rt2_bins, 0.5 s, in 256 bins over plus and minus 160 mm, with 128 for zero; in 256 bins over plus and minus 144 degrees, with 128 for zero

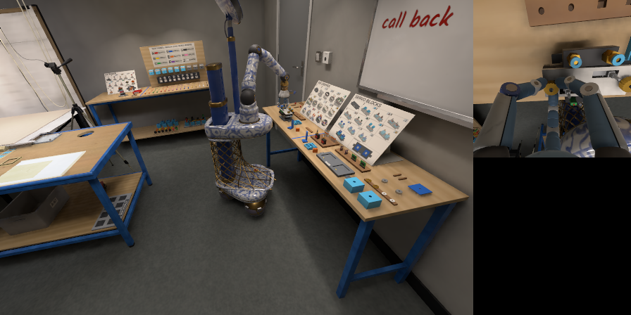R 307 336 803, -1 2 -100, -22 -97 -1, 17, tips 0 -18 146, 14 6 145, -13 10 145. Base. Camera 321 -1417 1392, -23 82 -53, 97 21 -9

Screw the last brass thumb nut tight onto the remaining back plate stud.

0 128 128 128 128 128 116 252 128 128 128 127 131 129 126 124 128 128 128 128
